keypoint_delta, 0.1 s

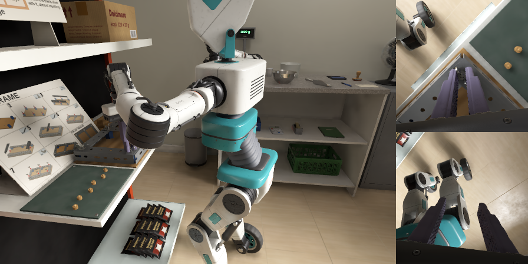R 124 328 1303, 15 96 -25, 86 0 50, 56. L -246 373 722, 0 100 0, -71 0 -70, 14. Base. Camera 435, -1 40 92, 100 1 0

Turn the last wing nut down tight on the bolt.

R500500500 L500500499477500479524500525
